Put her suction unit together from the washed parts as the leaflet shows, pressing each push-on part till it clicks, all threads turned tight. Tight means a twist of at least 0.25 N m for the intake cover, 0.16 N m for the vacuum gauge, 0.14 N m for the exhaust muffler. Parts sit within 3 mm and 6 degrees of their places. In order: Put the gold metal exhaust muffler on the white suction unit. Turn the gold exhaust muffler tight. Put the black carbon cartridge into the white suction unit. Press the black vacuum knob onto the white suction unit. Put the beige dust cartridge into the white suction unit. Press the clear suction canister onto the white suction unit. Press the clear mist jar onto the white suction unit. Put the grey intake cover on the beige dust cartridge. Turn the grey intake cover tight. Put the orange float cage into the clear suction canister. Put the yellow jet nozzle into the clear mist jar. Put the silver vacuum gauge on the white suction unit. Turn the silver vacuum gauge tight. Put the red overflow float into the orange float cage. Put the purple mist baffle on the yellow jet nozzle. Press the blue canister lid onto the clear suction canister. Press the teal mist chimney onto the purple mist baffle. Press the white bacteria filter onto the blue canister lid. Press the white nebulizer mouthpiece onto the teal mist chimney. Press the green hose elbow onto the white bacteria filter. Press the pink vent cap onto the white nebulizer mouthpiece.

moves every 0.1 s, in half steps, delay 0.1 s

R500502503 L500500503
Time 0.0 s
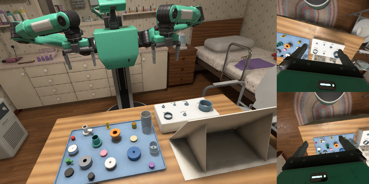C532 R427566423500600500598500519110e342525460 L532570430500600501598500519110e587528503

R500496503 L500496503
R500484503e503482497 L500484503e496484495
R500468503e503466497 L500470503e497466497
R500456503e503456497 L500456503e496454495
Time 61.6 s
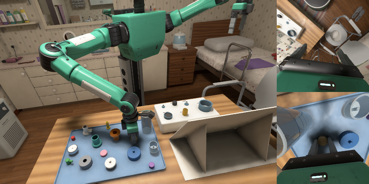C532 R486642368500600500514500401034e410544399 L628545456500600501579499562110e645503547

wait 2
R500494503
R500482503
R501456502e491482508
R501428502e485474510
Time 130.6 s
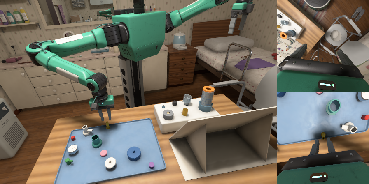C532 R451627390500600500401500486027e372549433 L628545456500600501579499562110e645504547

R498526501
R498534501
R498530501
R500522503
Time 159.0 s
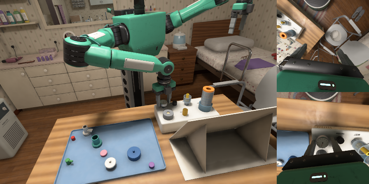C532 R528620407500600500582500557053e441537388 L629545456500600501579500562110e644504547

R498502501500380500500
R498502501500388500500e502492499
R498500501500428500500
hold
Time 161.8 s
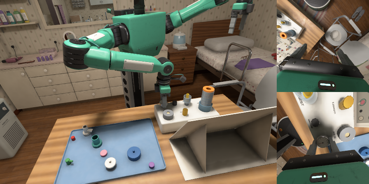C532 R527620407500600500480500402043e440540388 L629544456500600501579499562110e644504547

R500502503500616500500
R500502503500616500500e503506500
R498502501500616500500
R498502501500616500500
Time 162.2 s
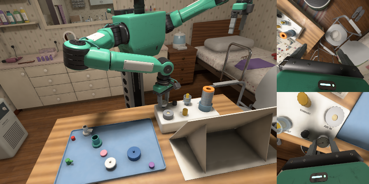C532 R528621407500600500413500451043e439541388 L629545456500600501579500562110e644504547

R498502501501616502500e504500499
R498500501500618500500
R498502501500618500500
R498500501500612500500e503504500
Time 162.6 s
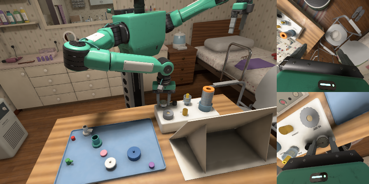C532 R528621407500600500406500535043e439542388 L629545456500600501579500562110e644503547

R498500501500586500500
R498500501500556500510
R498500501500528500500
hold
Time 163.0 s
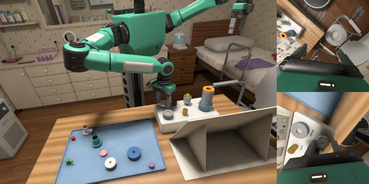C532 R528620407500600500431500573053e439543389 L629545456500600501579500562110e644503547

hold
R500502503500492500500
R500502503500450500500
R498502501500406500500e507490499
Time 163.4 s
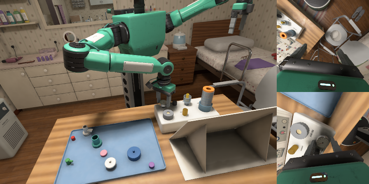C532 R528621407500600500422500563053e439543388 L629545456500600501579500562110e644503547

R498500501500384500500
R500500503500380500500
R500502503500380500500
R500502500499378498500e504490499 Le496500495
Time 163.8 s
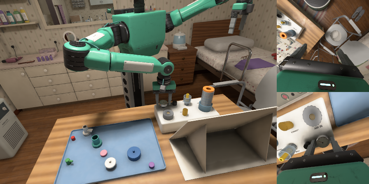C532 R528621407500600500402500481053e440542388 L629545456500600501579500562110e645503547

R498502501499380498500
R500500503500380500500
R498500501500380500500e504490499
R498502501502380499500 Le501506494
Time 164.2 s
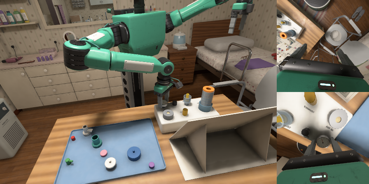C532 R528621407500600500454500411053e440540388 L629544456500600501579500562110e644502547

R498502501502380499500e503494500
R500502503500378500500
R501496502499380498500
R498500504500380500500e504490499
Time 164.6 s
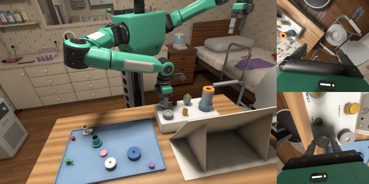C532 R528621407500600500540500408053e440540388 L629545456500600501579500562110e644504547

R498502501500380500500
R500502500500380500500
R498502501502380499500e503494500
R498500501502380499500
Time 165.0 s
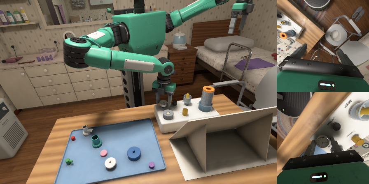C532 R528621407500600500596500473053e441538388 L629545456500600501579500562110e645504547

R500500503499380498500
R500500503499380498500e506496501
R498502501500380500500
R498502501500380500500e507490499
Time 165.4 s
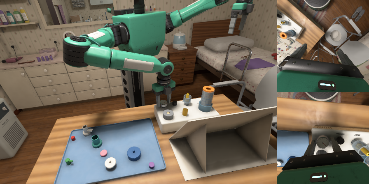C532 R528621407500600500581500558053e441538388 L629545456500600501579499562110e644504547

R498500501500382500500
R498502501500388500485
R500502503500430500500
R500500503500474500500
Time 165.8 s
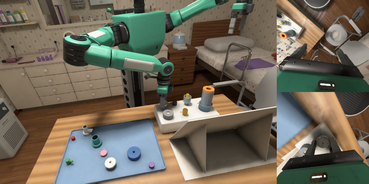C532 R527621407500600500521500598043e441537388 L629545456500600501579500562110e645503547

hold
R500500503499508498500
R500500503500548500494
R500500503500592500500e503496500
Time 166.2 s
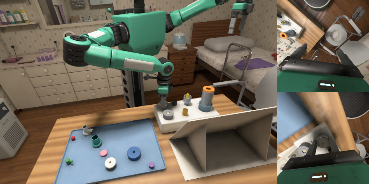C532 R527621407500600500533500594043e441537388 L629545456500600501579500562110e645503547

R500500503500614500500
R500500503500618500500
R498500501500620500500e503504500
R498500501500618500500
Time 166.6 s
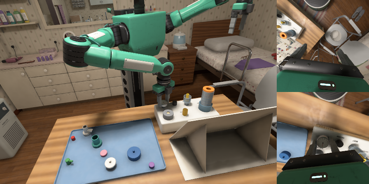C532 R528621407501600500593499536043e440538388 L629545456500600501579499562110e644504547

R498500501501616502500
R498500501501618502500e504498499
R498500501500618503500
R498500501500618503500
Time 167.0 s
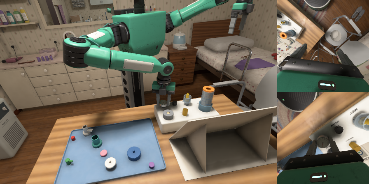C532 R528621407501600500588500452043e440538388 L629544456500600501579500562110e645503547

R498500501501618502500
R498500501501618502500e503502500
R498500501501618502500
R498500501501618502500
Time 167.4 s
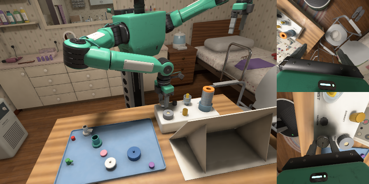C532 R528621407501600500520500402043e440540388 L629545456500600501579500562110e644504547

R498500501501618502500e504498499
R498500501501618502500
R498500501501620502500
R498500501500618500500e503504500
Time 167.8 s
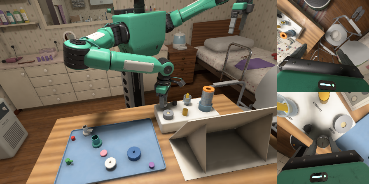C532 R528621407500600500438500422043e440541388 L629545456500600501579500562110e645503547

R498500501500618500500
R500500503500616500500
R500500503500604500500e503504500
R500500503500586500500
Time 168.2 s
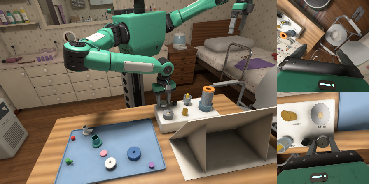C532 R528621407500600500400500494043e439542388 L629545456500600501579499562110e644504547

R500500503500570500500
R500500503500556500500
R500500503500534500500
hold
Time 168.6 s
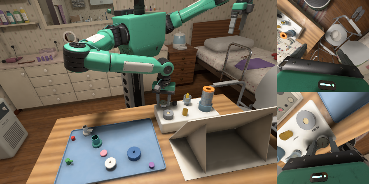C532 R528621407500600500406500533043e439543388 L628545456500600501579499562110e644504547

R498500501500504500500
hold
R498500501500508500500
R498500501500540500500
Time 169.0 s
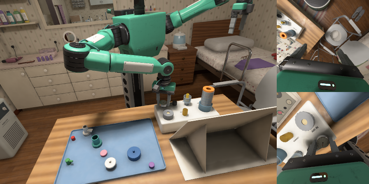C532 R528621407500600500407500536043e439543388 L629545456500600501579500562110e644505547

R498500501500568500500
R498500501500554500500
R498500501500524500504
hold
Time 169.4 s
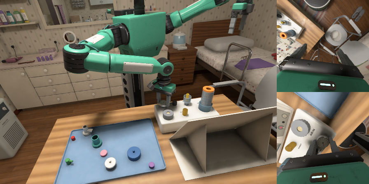C532 R528621407501600500423500564043e439544389 L629545456500600501579500562110e644505547

R500500503500502500504
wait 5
R500500503500502500512
hold
hold
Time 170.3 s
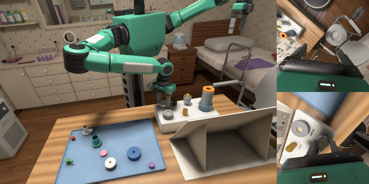C532 R528621407501600500423500564055e439544389 L629545456500600501579500562110e644505547

hold
hold
R498494501
R496484501
R486464499500504500500
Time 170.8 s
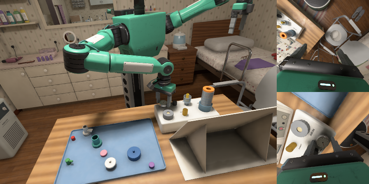C532 R528620407500600500424500565055e438543389 L629545456500600501579500562110e644505547

R471448493500506500500e466468509
R434446482498510501500
R399458474498514501492
R377474468500518500500
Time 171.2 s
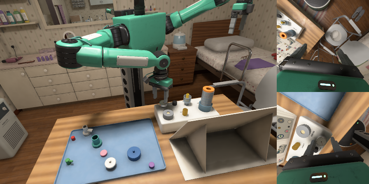C532 R518610404500600500428500569055e423539393 L629545456500600501579500562110e644505547

R369490465500522500485
R366500464501524502500e373514572
R367506463501524502494
R369512465500524503500
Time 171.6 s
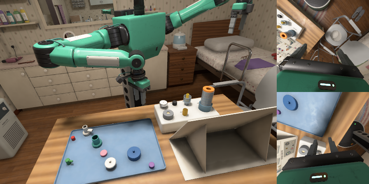C532 R490607396501600500440500580032e394543409 L628544456500600501579499562110e644504547

R367518466498524501500
R370518466498524501500
R370522463498526501500
R371526465501526502500e444522584
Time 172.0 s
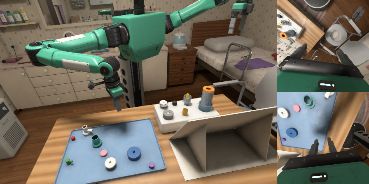C532 R462611388501600500455500589033e375547429 L628545456500600501579499562110e644504547

R371530465501524502500
R374532465498522501500
R374538468498522501500
R378544470498520501500e479510548
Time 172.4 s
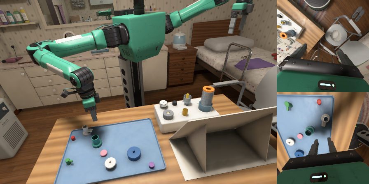C532 R435617379501600500472500596033e366550445 L628545456500600501579499562110e644505547

R386548471498518501500e486510534
R409550476498514501500e492502519
R435548483498510501500e498502507
R467538491498506501500
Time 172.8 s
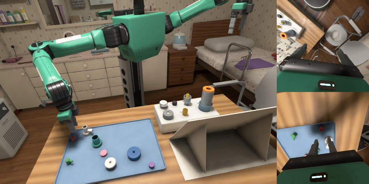C532 R412628373501600500483500599033e364551450 L628545456500600501579499562110e644505546

R490524498
R500512503
hold
hold
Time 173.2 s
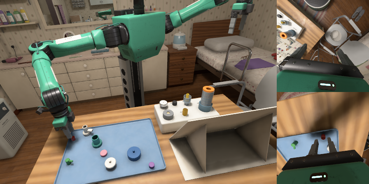C532 R410633372500600500485500599033e364551450 L628545456500600501579499562110e644504547

hold
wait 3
R503500503
hold
hold
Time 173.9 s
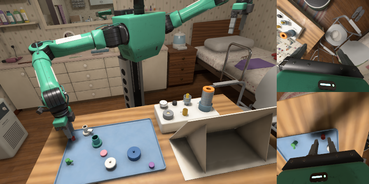C532 R410632372500600500485500599033e364551450 L628545456500600501579499562110e644504547

R501500502
hold
Re504484492 Le502490499
R500506503
R500516503
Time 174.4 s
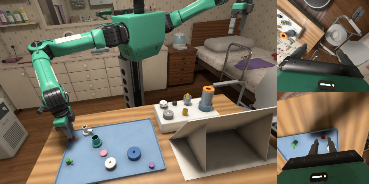C532 R410633372500600500485500599033e364549449 L628544456500600501579500562110e645503547

R500526503
R501530502
R501528502
R501520502
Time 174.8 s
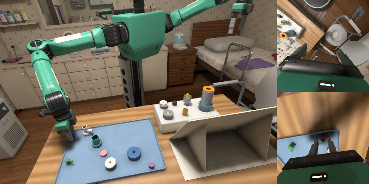C532 R410639372500600500485500599033e365548446 L628545456500600501579499562110e645503547

hold
R500502503
hold
R500500503500500500481
hold
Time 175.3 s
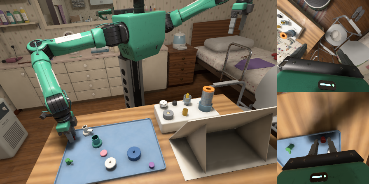C532 R410640372500600500485500599033e365548446 L628545456500600501579499562110e645503547

hold
hold
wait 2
R501494502
R501484502
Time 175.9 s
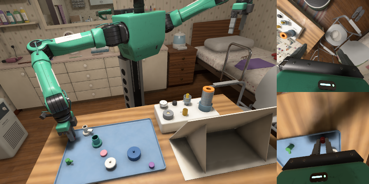C532 R410639372500600500485500599017e365548446 L628545456500600501579499562110e645503547

R500464503e496506511
R503446503e492508519
R525440505500496500500e496502508
R552442510501492502500e502500493
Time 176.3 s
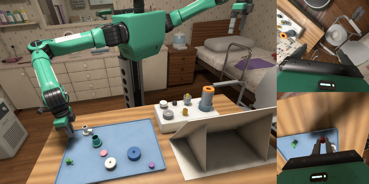C532 R412629373501600500484500599017e364549449 L628545456500600501579499562110e645503547

R583446513501488502500
R605448515500486500500
R619452520500482500500
R623456522502480499500
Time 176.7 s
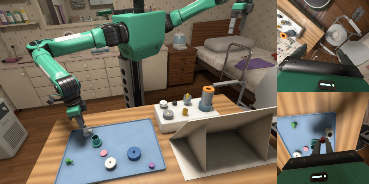C532 R433618376500600500474500597017e368548441 L629545456500600501579499562110e645503547

R624458520502478499500
R624460520499478498500
R624462520499476498500
R623466522502476499500
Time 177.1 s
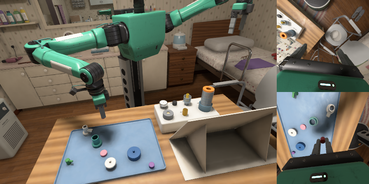C532 R459609380500600500458500591017e378545425 L628545456500600501579499562110e645503547

R626466522502476499500
R627466523500474500500e589472416
R626468522500474500500e598462418
R627466521499474498500e603462424
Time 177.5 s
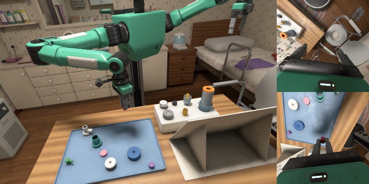C532 R486602384499600500442499581017e396539407 L628545456500600501579499562110e645503547

R626468519499474498500
R626470522502474499500
R626470522502474499500
R627472521499476498500
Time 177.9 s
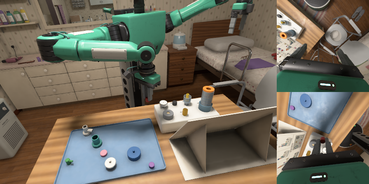C532 R513595389499600500427499569017e421533394 L629545456500600501579499562110e644503547

R627474521499476498500e626470465
R626474522500476497500
R626472522499476498500
R626476522499478498500
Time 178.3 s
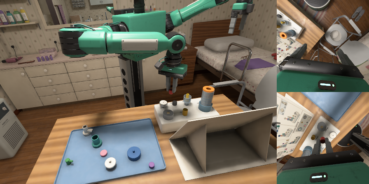C532 R540589393500600500416500555017e447528389 L629545456500600501579499562110e645503547

R627478521499480498500
R624480520502482499500
R616482519500484500500
R606488517499486498500
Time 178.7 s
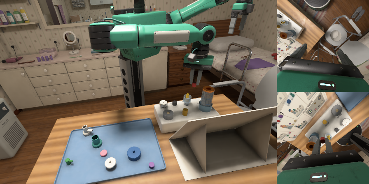C532 R567584397499600501409499542017e474526390 L629545456500600501579500562110e645503547

R581498514499490498500
R554506510499492498500
R525512503e530502509
R504514499e511498504
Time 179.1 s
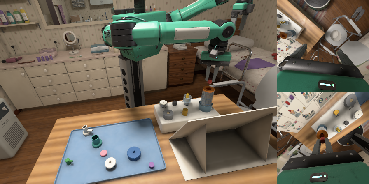C532 R581585400499600500407499537017e488527393 L629545456500600501579500562110e645503547

R496510498e503502500
hold
hold
hold
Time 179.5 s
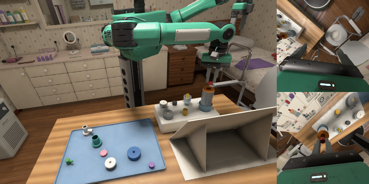C532 R581586399500600500407500537017e487527393 L629545456500600501579500562110e645503547

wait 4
R496502501
R494502499
hold
hold
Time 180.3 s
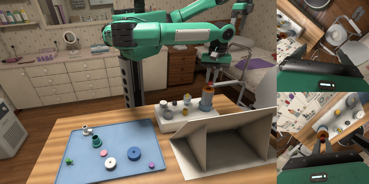C532 R580586399500600500407500537017e487527393 L629545456500600501579500562110e645503547

hold
R497504503
R497510503
R496520501
R496526501
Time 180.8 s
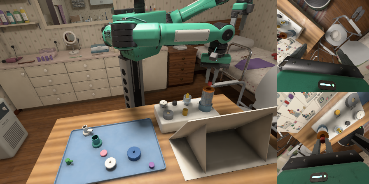C532 R580587399500600500407500537017e487528393 L629545456500600501579500562110e645503547

R498528501
R498526501
R498520501
R497514503
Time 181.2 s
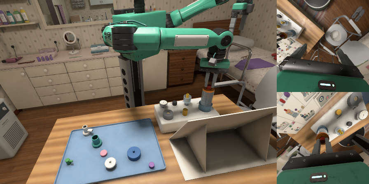C532 R580593399500600500407500537017e487530393 L629545456500600501579500562110e645503547

hold
hold
hold
R497500500500500500512
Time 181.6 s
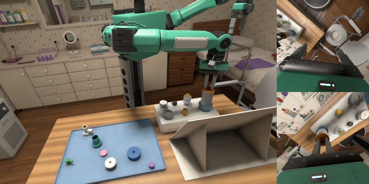C532 R580594399500600500407500537017e487531392 L629545456500600501579500562110e645503547

hold
R498502501
hold
R498498501
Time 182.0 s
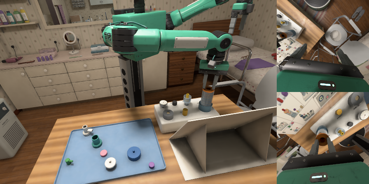C532 R580594399500600500407500537029e487531392 L629545456500600501579500562110e645503547

R494490499
R475482495500498497500
R447474486502494499500
R413474472500490500500
